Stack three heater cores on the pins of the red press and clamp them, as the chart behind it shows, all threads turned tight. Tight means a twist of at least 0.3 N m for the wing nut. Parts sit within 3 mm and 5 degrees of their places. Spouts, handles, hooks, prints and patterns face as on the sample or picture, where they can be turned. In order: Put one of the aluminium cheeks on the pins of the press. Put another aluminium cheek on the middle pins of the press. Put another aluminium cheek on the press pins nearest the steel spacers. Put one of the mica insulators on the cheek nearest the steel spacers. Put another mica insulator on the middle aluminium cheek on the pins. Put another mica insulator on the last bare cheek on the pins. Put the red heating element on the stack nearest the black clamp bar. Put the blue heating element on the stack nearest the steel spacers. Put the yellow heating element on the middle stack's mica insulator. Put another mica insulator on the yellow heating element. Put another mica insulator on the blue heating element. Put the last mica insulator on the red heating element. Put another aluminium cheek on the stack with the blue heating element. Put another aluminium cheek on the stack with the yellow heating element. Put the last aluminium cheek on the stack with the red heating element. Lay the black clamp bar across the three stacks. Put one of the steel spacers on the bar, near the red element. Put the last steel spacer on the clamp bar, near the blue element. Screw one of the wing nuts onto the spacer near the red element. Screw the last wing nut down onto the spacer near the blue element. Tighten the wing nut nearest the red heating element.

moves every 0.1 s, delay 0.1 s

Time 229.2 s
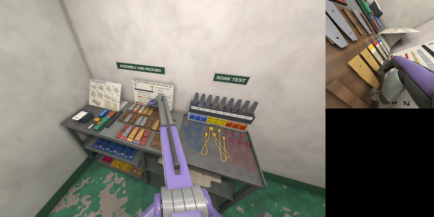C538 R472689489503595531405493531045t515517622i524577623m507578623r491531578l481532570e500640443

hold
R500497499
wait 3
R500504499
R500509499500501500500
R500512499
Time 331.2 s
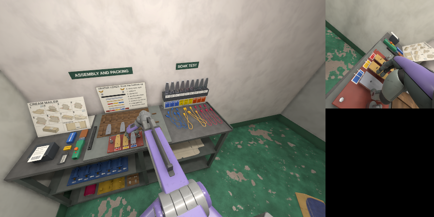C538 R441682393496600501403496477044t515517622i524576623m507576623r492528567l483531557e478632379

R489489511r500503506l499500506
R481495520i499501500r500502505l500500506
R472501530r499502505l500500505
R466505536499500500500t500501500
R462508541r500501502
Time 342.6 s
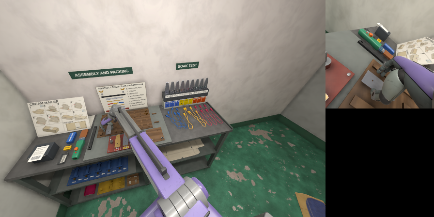C538 R381689419496600499403496475045t515517622i523577623m506578623r492532578l482532570e424637409

hold
R501504500
R501509500
R501511500501500500500
R501509500
R501505499
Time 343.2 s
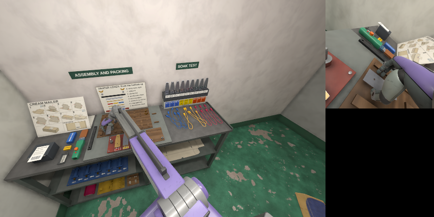C538 R381692419496600499403496475045t515517622i523577623m506578623r492532578l482532570e424639409

hold
hold
Rt500503500i500497500m500496500
Rt500504500i500495500m500494500
Ri500495500m500494500
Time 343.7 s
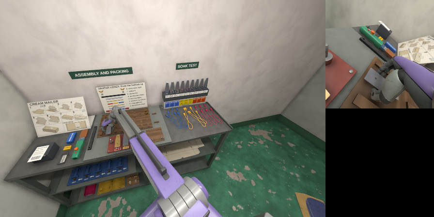C538 R381693419496600499403496475043t515518622i523576623m506575623r492532578l482532570e424641409

Rt500504500i500495500m500494500
Rt500499500i500499500m500498499
Rt501505500i500498500m500497499l501500500
R501500500t501510498i500496499m500495498r500499496l501499496
Rl502499496
Rt501511498i500495500m500494499r500499496l502499496
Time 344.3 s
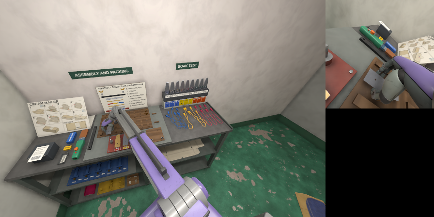C538 R381693419496600499403496475038t515519622i524572623m506572623r492531576l482531568e424641409

Rr500499496l502500496
Rr500499496l501499496
Ri499496499m500494498r500499496l501499496
Rr500499496l501499496
R501499500r500499496
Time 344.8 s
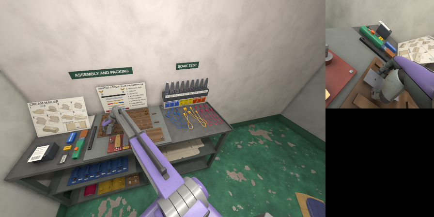C538 R381693419496600499403496475037t515519622i524572623m506571623r492530570l484530561e424641409

R501495500r500499496
R501490499r500499496l500501499
R501483499
R503477497
R507471493r499500497l500501499
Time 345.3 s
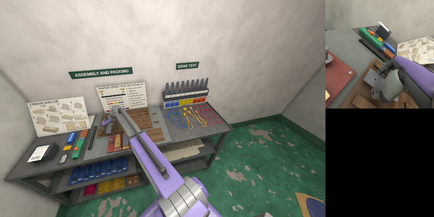C538 R381690418496600499403496475037t515519622i524572623m506571623r492528566l483530558e424638409

R513468486
R522474477
R530482468501501500500
R537491460
R541496456
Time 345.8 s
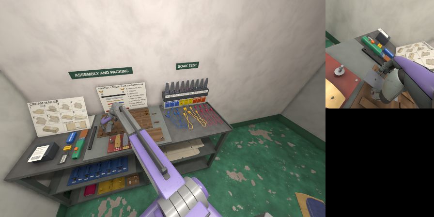C538 R389678410496600500403496476037t515519622i524572623m506571623r492528564l483531556e431628400

R542499455501500501500
R541502457
R534507463
R526513472500500499500
R516515483
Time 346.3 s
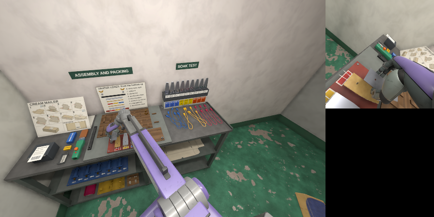C538 R407679390495600502403495476037t515519622i524572623m506571623r492528564l483531556e450628378

R508513492
R503510498
R501508500
R501506500
R501505500
